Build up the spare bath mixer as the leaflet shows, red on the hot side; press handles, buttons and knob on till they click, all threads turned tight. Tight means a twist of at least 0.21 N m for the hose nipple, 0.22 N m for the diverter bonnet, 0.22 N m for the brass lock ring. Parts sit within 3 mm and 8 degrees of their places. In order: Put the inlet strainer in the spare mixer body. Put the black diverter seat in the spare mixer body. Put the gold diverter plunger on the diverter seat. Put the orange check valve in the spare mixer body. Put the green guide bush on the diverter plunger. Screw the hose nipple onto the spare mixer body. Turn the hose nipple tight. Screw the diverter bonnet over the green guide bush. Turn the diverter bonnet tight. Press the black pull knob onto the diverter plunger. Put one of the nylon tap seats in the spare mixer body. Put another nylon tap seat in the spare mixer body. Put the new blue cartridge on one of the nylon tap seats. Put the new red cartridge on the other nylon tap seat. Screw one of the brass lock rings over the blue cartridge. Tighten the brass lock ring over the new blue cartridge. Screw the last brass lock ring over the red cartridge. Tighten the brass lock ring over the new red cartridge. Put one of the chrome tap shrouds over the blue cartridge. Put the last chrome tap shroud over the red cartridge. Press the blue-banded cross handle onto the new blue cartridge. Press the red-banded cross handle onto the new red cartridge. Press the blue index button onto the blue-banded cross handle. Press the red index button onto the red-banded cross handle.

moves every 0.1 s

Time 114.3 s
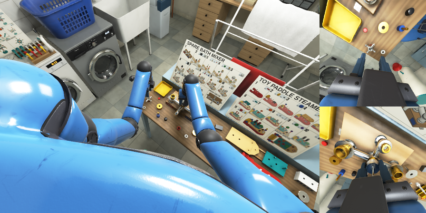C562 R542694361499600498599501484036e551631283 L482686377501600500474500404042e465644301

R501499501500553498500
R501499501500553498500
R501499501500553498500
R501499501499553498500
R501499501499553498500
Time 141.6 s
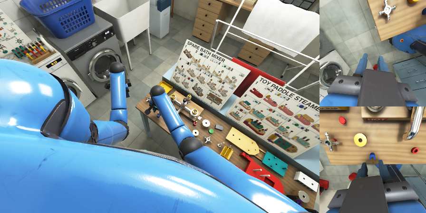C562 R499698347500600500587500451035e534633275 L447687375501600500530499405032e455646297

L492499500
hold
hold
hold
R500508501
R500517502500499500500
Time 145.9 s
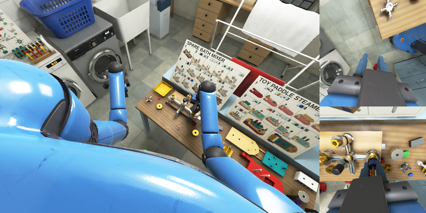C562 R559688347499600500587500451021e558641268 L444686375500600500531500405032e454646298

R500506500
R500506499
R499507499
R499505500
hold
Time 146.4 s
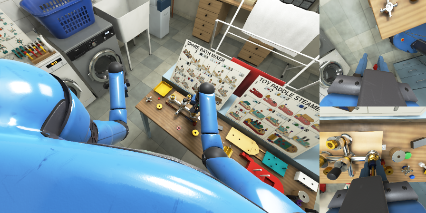C562 R559692347500600500587500451021e557641267 L444686375500600500531500405032e453646298

R499500500
hold
hold
R499499500500500500511 L500500500500500500503
hold
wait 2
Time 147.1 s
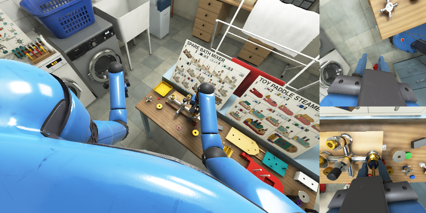C562 R559692347500600500587500451032e557641267 L444686375500600500531500405035e454646298

hold
hold
R499496498 L505500497500498500500
R497488494 L514500492500494500500
R492485483 L526501485500490500500
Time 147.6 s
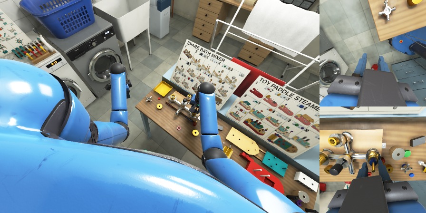C562 R558689345500600500587500451032e557641266 L449687372500600500537500407035e455646296

R484489467 L537503479500486500500
R480495455 L544503476500483500500
R481497450 L546502475500482500500
R484499448 L547503476500482499500
R488500448 L548504477500482499500
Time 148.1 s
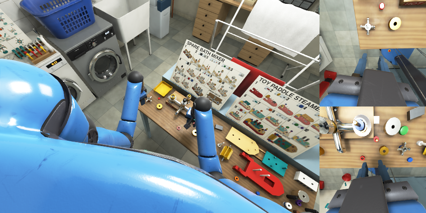C562 R549686323500600501587500451032e555649246 L471688361500600500562500421035e460649285

R493500448 L548503478500482499500
R498501447 L548503479500482499500
R502501447 L548503480499482500500
R506500447 L549503481499483500500
R510500449 L549503481500483499500
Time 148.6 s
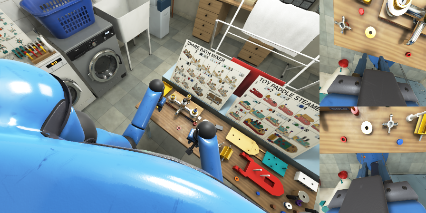C562 R549686291500600501587500451032e558651217 L500690349499600500586501450035e464650280

R514500451 L549503482500482499500
R514500458 L550503483500482499500
R512500469 L550503484500482499500
R508500482 L550504485500482499500
L551504486500482499500
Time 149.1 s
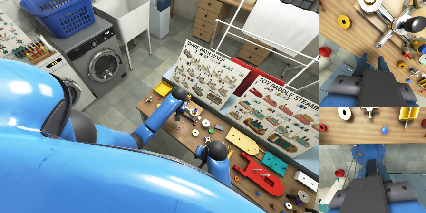C562 R555686274500600500587501451032e558646196 L528692340499600501598501482035e472648283

R500500500 L551504487499482499500
L551504488499482499500
L551505488500483499500
L550507488500483499500
R500500499 L543508490500485500500
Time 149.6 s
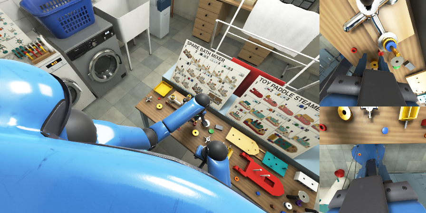C562 R555686274500600500587500451032e558646196 L555696333500600500599500516035e487643288

L532508494500489500500
L519507497500494499500
hold
hold
hold
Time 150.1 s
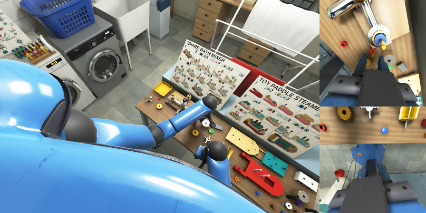C562 R555686274500600500587500451032e558646196 L562698331500600500597500523035e494640289

hold
L500508500500502500500
L500517499500505500500
L500522499
L500524500
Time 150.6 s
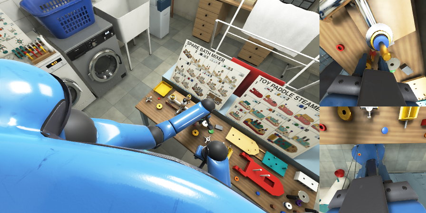C562 R555686274500600500587500451032e558646196 L562706331500600500598500519035e494640290

L500522500
L500517500
L500509500
hold
hold
R500500500500500500522 L500500500500500500482
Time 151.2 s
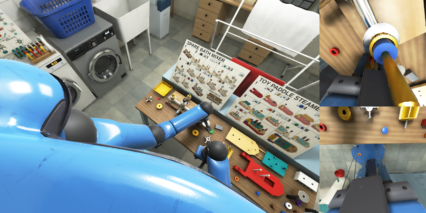C562 R555686274500600500587500451032e558646196 L562712331500600500598500519035e495640290

hold
hold
hold
hold
hold
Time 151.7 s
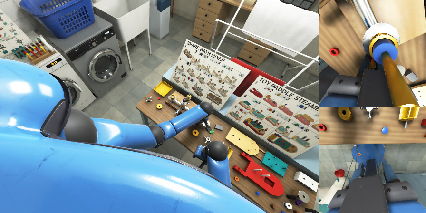C562 R555686274500600500587500451054e558646196 L562712331500600500598500519021e495640290

L499498500500500500495
L499488500
L498477500
L494466502
R500500501 L487460505
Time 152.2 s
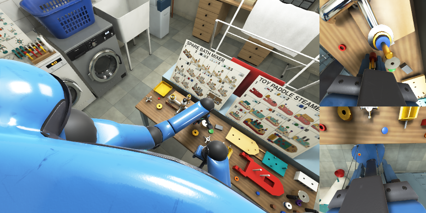C562 R555686274500600500587500451054e558646196 L560701332500600500598500519021e492641289

R501505510500495500500 L474463511
R502511522500488500500 L463469516
R504517535500481500500 L459475521
R505521544500475500500 L459478526
R506523548500473500500 L462480532
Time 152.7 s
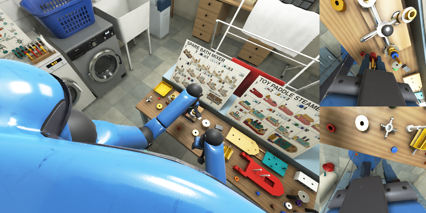C562 R557695291499600500598501482054e557649209 L540685343501600500598499519021e483644290

R507523549500473500500 L466482536
R507523548500473500500 L472489541
R506522546501474499500 L476498545
R504517536501479499500 L481507547
R503512525500486500500 L486512545
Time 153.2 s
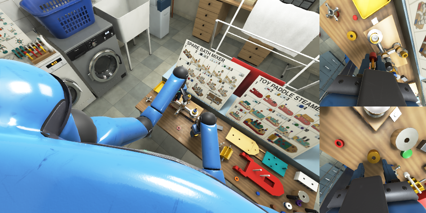C562 R560706314500600499596500527054e557651233 L526684366500600499598500519021e482641300

R502506512500493500500 L492511536
R501501503501498500500 L496507524
L499503511
hold
L500499500
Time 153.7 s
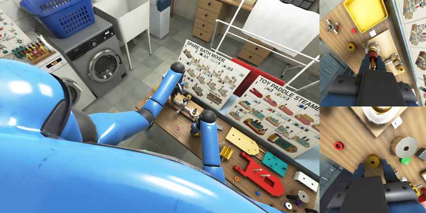C562 R560707316500600499595500530054e557650236 L525686375500600500598500519021e483637308

hold
R499501500
R499508501 L499503500
R500515501 L499506499
R500517501 L500507498
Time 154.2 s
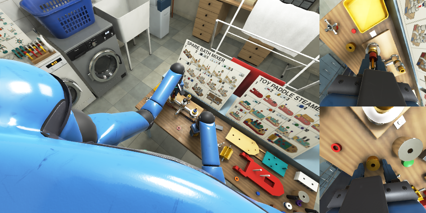C562 R560712316500600499595500530054e557650236 L525688375500600500598500519021e483637308

R500515500 L500506499
R500508499 L500506499
R500502500 L500506500
L500506500
L500505500
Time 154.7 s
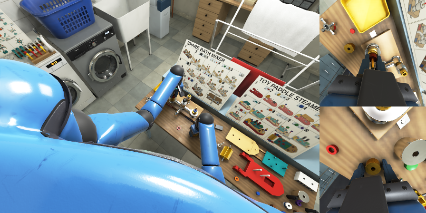C562 R560715316500600500595500530054e557650237 L525692375500600500598500519021e483638307

hold
hold
hold
R500500499500499500475 L500500500500500500511
hold
hold
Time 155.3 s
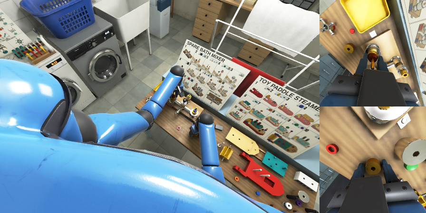C562 R560715316500600500595500531054e557650237 L525692375500600500598500519032e482638307

hold
hold
hold
R500494501 L499495499
R500484501 L499486499
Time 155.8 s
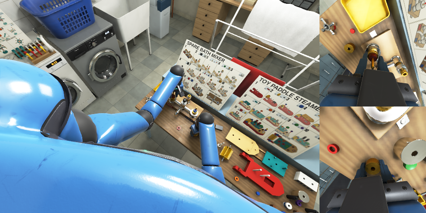C562 R560713316500600499595500531040e557650237 L524691375500600500598500519032e482638307

R502473504500498500500 L500478500
R505464509500494500500 L500472500
R507458515500490500500 L497471498
R508458521500487500500 L492474497
R507460527499484500500 L482485493
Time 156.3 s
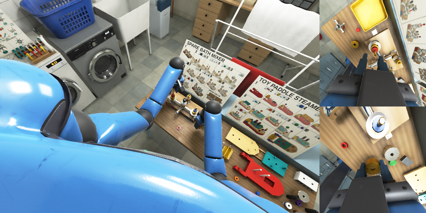C562 R563693325500600500588500547040e558649244 L522676374500600500598500519032e482637308

R504462530499481500500 L469499487
R501466530500481499500 L462512483
R497472526500483499500 L462521484
R493477524500484500500 L469522487
R490483526501483500500 L479517490
